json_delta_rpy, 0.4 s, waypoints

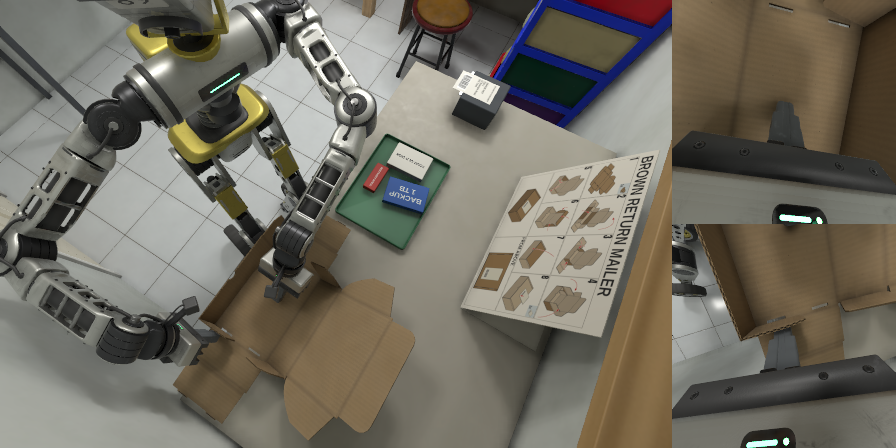R 447 -360 919, 22 33 -92, 94 20 29, 0. L 467 -199 878, 12 -47 -87, -97 -23 -1, 0. Base. Camera 646 -188 1702, -25 25 -94, 68 74 1

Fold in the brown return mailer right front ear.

{"right": {"position": {"x": -23.0, "y": 42.9, "z": -12.0}, "rotation": {"roll": 2.2, "pitch": 6.5, "yaw": 1.6}}, "left": {"position": {"x": -2.6, "y": 0.9, "z": -13.5}, "rotation": {"roll": 0.7, "pitch": 0.5, "yaw": -0.2}}, "base": {"forward": -0.5, "left": 0.0, "turn_left": 0.0}}
